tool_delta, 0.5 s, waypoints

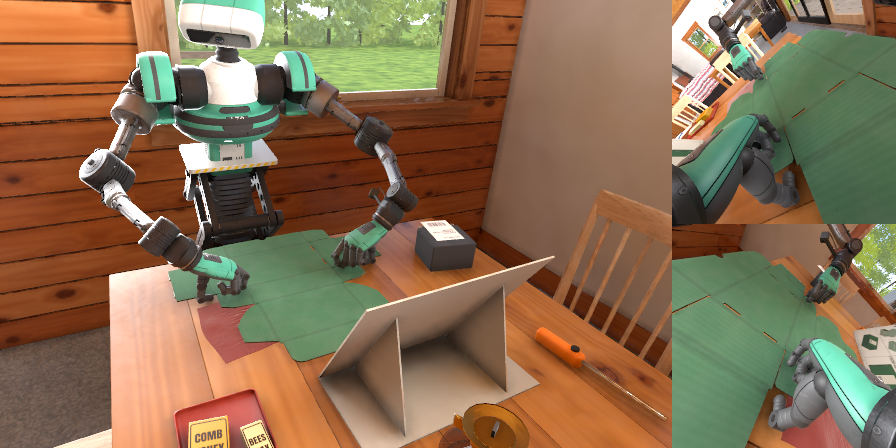R -233 609 853, 7 100 2, 90 -7 44, 30, tips 15 16 107, 16 78 107, 6 44 74, -10 41 66, -22 39 59. L 66 608 1000, -8 100 -4, 89 9 44, 30, tips 15 -16 107, 16 -78 107, 6 -44 74, -10 -40 66, -21 -39 59. Base. Camera 607, 2 44 90, 100 -4 0

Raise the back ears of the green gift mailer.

R500513505500500500501t500499500i500501501m500500500r500500500l501500501 L500487504500500500501t500500500i500500500m500500500r500500500l500500500 B500500500
